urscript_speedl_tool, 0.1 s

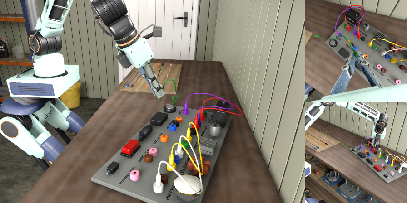R 15 268 692, 43 87 24, 47 1 -88, 10. Base. Camera 446, 0 40 91, 100 0 0

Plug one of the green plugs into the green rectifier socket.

speedl(in_tool([0.087, 0.220, 0.067, -0.22, 0.54, 0.24]), a=5)
rq_move(255)
set_base([0.000, 0.000, 0.00])
